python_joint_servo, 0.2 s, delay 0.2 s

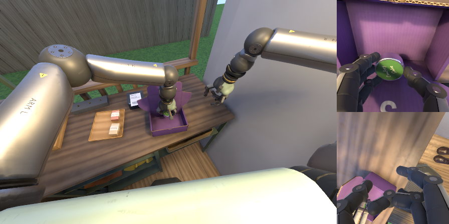R joints 117 59 -115 111 -74 10 -79, 524 -309 202, 14 11 -98, -75 -63 -18, 6, tips 0 -45 145, 23 15 147, 0 -21 98, -23 14 147. L joints 99 1 -110 88 -70 -3 92, 540 -52 103, 22 1 -98, -7 100 0, 46, tips 0 27 148, 23 -31 153, 0 -37 149, -23 -26 150. Torso joints 761. Base. Head -7 53. Camera 129 -13 657, 59 -7 -80, -12 -99 0
right.servo_j([2.035, 1.034, -2.002, 1.935, -1.284, 0.169, -1.373])
right.gripper.move(0.006)
right.move_thumb(0.000, -0.045, 0.145)
right.move_index(0.023, 0.015, 0.147)
right.move_middle(0.000, -0.021, 0.098)
right.move_ring(-0.023, 0.014, 0.147)
left.servo_j([1.728, 0.010, -1.920, 1.544, -1.230, -0.061, 1.601])
left.gripper.move(0.046)
left.move_thumb(0.000, 0.027, 0.148)
left.move_index(0.023, -0.031, 0.153)
left.move_middle(0.000, -0.037, 0.149)
left.move_ring(-0.023, -0.026, 0.150)
torso.move(0.761)
base.move(0.000, 0.000, 0.000)
head.move(-0.125, 0.925)

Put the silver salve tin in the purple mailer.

right.servo_j([2.035, 1.035, -2.003, 1.934, -1.283, 0.169, -1.374])
right.move_thumb(0.000, -0.046, 0.145)
right.move_middle(0.000, -0.022, 0.098)
left.servo_j([1.715, 0.000, -1.924, 1.528, -1.226, -0.069, 1.616])
left.gripper.move(0.032)
left.move_thumb(0.000, 0.011, 0.144)
left.move_index(0.023, -0.026, 0.152)
left.move_middle(0.000, -0.022, 0.147)
left.move_ring(-0.022, -0.016, 0.148)
head.move(-0.127, 0.927)
